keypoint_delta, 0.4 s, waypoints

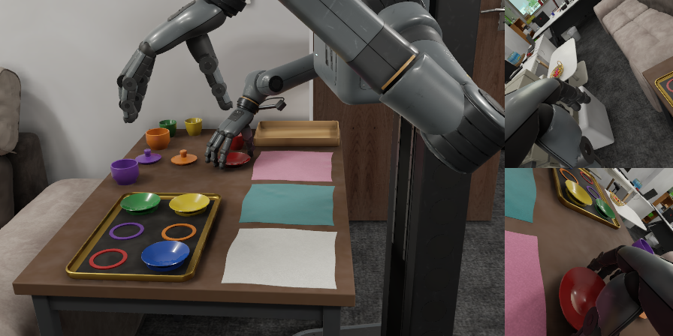R -72 566 1447, -8 100 2, -72 -4 -69, 96, tips 18 -13 121, 29 104 123, 6 105 123, -19 113 118. L -103 196 702, 0 100 0, 100 0 9, 96, tips 17 13 122, 29 -106 123, 6 -107 125, -18 -107 121. Base. Camera 584, -2 38 92, 100 4 0

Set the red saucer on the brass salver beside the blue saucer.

R500500500496500496504500504t501504501i499493502m500493502r500501500 L500500500 B500500500
